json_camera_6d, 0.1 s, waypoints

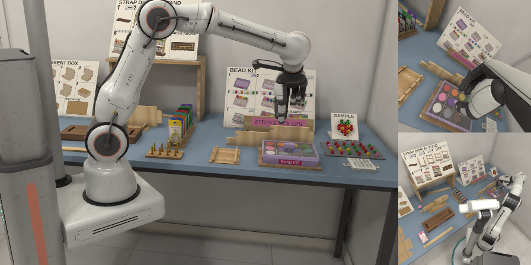R 293 -60 1263, 1 93 37, 21 -36 91, 28, tips 22 41 177, 34 91 178, 9 91 178, -14 57 94, -30 55 84. Base. Camera 543, 1 -94 -34
{"arm": {"position": [0.293, -0.060, 1.263], "rotation": [-0.977, -0.066, 0.201, 0.211, -0.361, 0.908], "gripper": 0.028, "thumb": [0.022, 0.041, 0.177], "index": [0.034, 0.091, 0.178], "middle": [0.009, 0.091, 0.178], "ring": [-0.014, 0.057, 0.094], "little": [-0.030, 0.055, 0.084]}, "base": [0.000, 0.000, 0.000]}

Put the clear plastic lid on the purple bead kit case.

{"done": true}
